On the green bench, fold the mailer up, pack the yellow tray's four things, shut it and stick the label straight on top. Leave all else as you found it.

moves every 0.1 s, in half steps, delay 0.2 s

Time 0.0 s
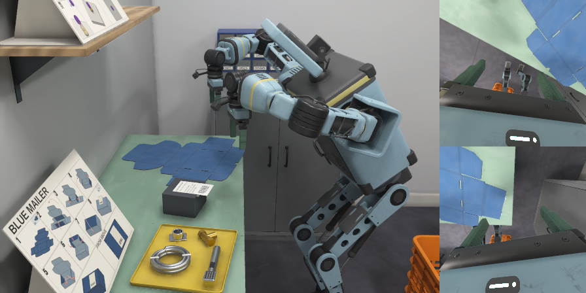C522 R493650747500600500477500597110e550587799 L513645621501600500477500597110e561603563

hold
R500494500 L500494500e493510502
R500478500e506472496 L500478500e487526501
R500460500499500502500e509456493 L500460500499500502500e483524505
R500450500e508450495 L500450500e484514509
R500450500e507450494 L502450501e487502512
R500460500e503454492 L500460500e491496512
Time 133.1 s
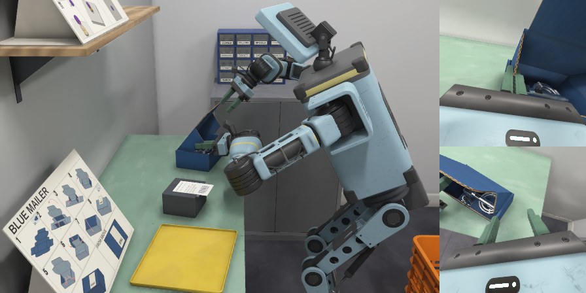C522 R502639713434575490459475588060e576614783 L475662656406518528528498596002e515649564

R473452469519452449500
R465472445517456455500
R454498417516464461500
R451514407514472469500
R453516413512474474500e441478365 L500500500
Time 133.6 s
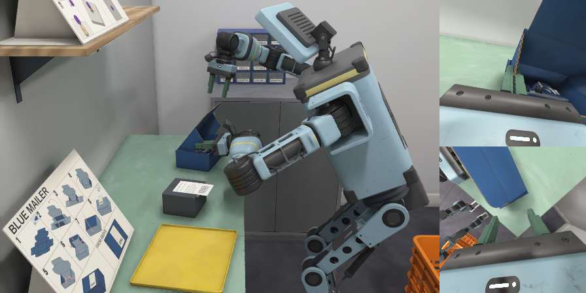C522 R494625704483598487416493554060e553599762 L475662656406518528528498596002e515649564

R462514430509480480500e459478379
R474510450507488488500e474490407
R484508473505494493500e488498445
hold
hold
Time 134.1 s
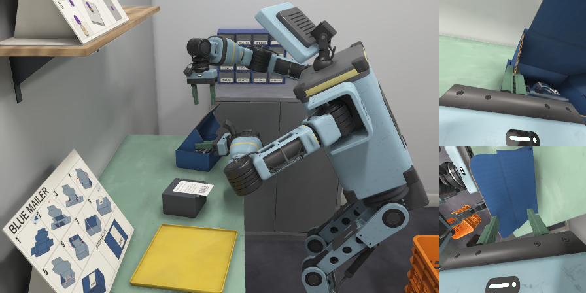C522 R483629683509599496407510534060e538594728 L475662656406518528529498596002e515649564

R499502502499500502500
hold
hold
hold
hold
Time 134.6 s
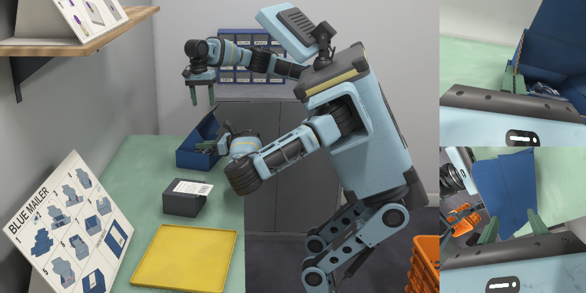C522 R482629682510599497406511533060e538594725 L475662656406518528528498596002e515649564

R498500499
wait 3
R503516499
R507532498500498500500
R516538497
R524538494
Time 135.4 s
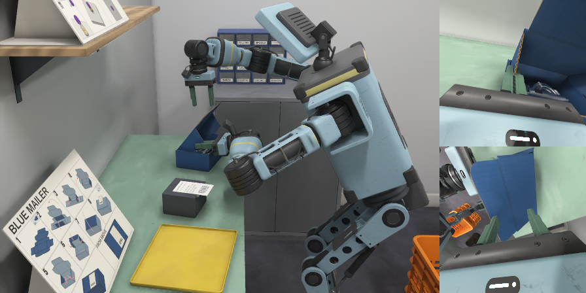C522 R482630681510599497406511533060e538595726 L475662656406518528528498596002e515649564

R522546493
R514554497
R502556501501500503500
R492550504502500505491e499518508
R490538505508500520500e505506521
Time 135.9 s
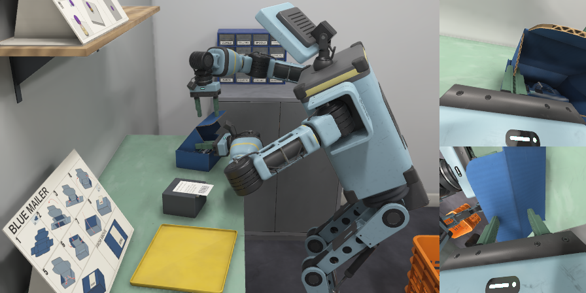C522 R487641680510599496406511532060e538602732 L475662656406517528528498596002e515649564

R487524506514500537484e510494531
R487522506516500544500
R487520506516500544490
R487518506516500542490
R490516505514500537500
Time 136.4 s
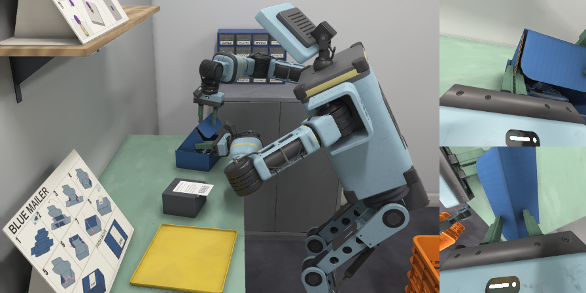C522 R485648680486599505406485532043e540602738 L475662656405517528528498596002e515650564

R492514504509500522500
R497512503501500503513
R502508501493500474500
R509504499484500451521
R512494496482500444500
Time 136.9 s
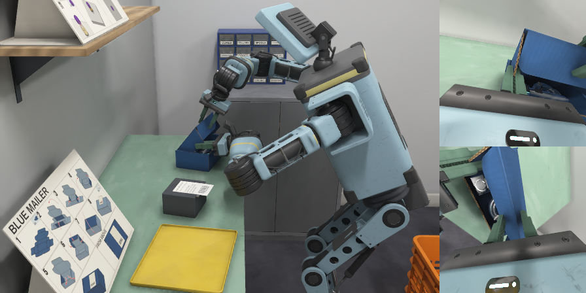C522 R483649681461591513414459530036e541601741 L475662656406517528528498596002e515650564

R512490496481500446508
R510486495481500448500e486504457
R508486496483500453500 L502500501501500503518
R505492498491500473500
hold
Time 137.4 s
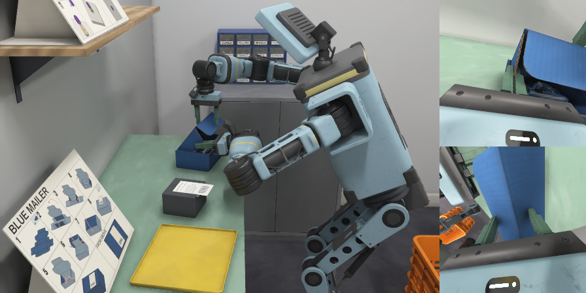C522 R486648680508600497406509532065e538604733 L475662656406518528528498596002e515649564

R503500499500500500500
L503500499
L515498493
L533494486
L553490471e508502477
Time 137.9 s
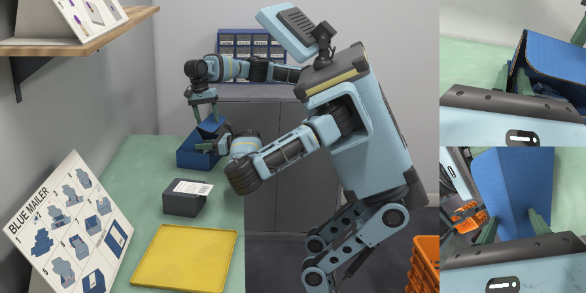C522 R487647680520598493408522532065e537604729 L475662656406517528528498596020e515649564

L560488452498502499540e513494460
L524490441491514495500e519468420
L482496444482528491500e526434388
L468500465471546487500e533408388
L473504488464558482500e531400409
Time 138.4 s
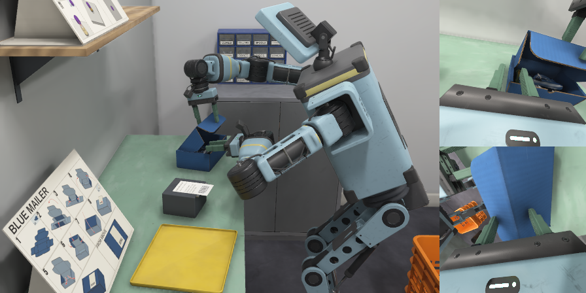C522 R487647680520598493408521532065e537605729 L486659646407520532533500595040e519647554

R500502500 L478502496466556483500e525410437
L484502498469548485500
L484502498471546485525
L487502500477540487500
L491500501483532489500
